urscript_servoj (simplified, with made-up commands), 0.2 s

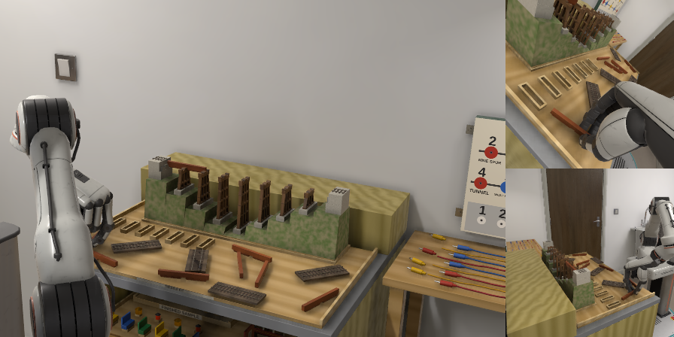R joints -49 38 75 -66 109 94, 539 366 892, 0 0 -100, 28 -96 0, 2, tips 21 54 176, 33 78 178, 9 77 178, -14 57 87, -30 57 78. Torso joints 428. Base. Camera -714 -717 1597, 85 43 -30, 46 -89 3
servoj([-0.8583, 0.6598, 1.3005, -1.1448, 1.9083, 1.6330])
rq_move(250)
set_thumb([0.021, 0.054, 0.176])
set_index([0.033, 0.078, 0.178])
set_middle([0.009, 0.077, 0.178])
set_ring([-0.014, 0.057, 0.087])
set_little([-0.030, 0.057, 0.078])
set_torso([0.428])
set_base([0.000, 0.000, 0.0000])

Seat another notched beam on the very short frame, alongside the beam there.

servoj([-0.8576, 0.6523, 1.2927, -1.1541, 1.9261, 1.6162])
rq_move(255)
set_thumb([0.023, 0.073, 0.169])
set_index([0.031, 0.069, 0.174])
set_middle([0.008, 0.068, 0.173])
set_ring([-0.015, 0.058, 0.083])
set_little([-0.030, 0.058, 0.075])
